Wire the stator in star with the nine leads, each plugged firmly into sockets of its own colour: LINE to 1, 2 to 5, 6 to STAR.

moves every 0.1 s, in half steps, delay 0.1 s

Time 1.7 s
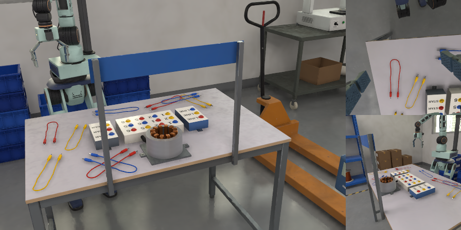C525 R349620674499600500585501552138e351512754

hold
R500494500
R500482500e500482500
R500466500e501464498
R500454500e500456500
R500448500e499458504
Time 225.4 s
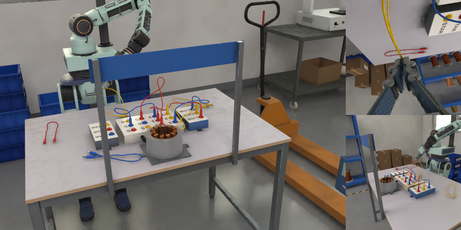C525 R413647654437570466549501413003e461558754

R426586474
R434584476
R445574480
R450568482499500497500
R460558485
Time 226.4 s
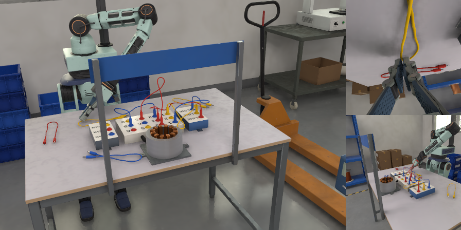C525 R387681645438571466548500413003e469572721

hold
R500502500
hold
hold
hold
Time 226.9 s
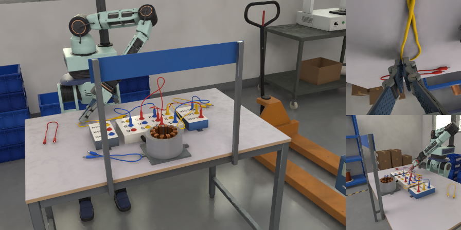C525 R387682644438571466549500413003e469573720

R497500501503490495500
R492500502508480489500
R487498500511468483500
R488498498515460481500e411380327
R491498495520456479500e389400336
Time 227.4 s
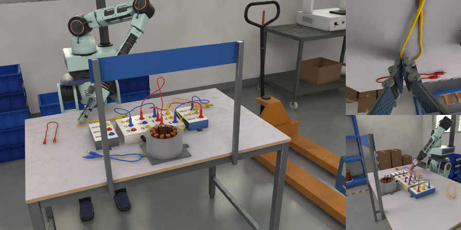C525 R385682645452578460564501423003e457551692

R494500494523456478500e380426360
R491500495525456479500e373440382
R490500497527454480500e363446399
R491500495527454483500e363450422
R489502494527456487500e367456442
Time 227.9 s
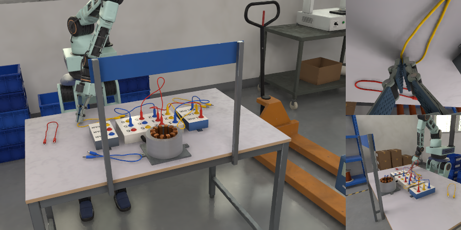C525 R383682644484593466590500457003e423534663

R489502494528456490500e371460460
R489502494530454491500e372464472
R491502495528456495500e372470481
R491502495526460498500e366478487
R492500494523466499500e363488492
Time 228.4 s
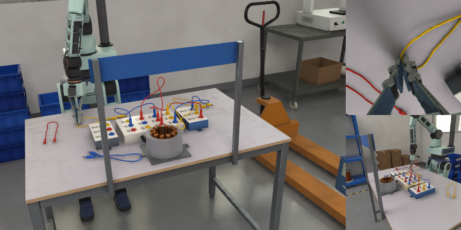C525 R380682642500599488600499497003e389526656

R492500494518472501500e370500496
R494500494512480499500e402506500
R498500499e453506499
Re485502499
hold
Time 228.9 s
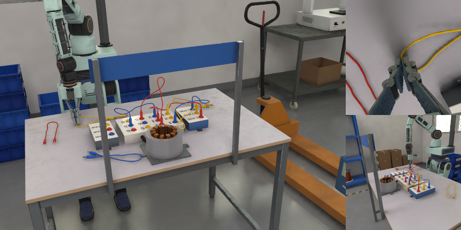C525 R379682641501600500599499516003e369526655

hold
R506492501503500504500
R512482502504500505500
R523468503507500504500
R531454505510500503500
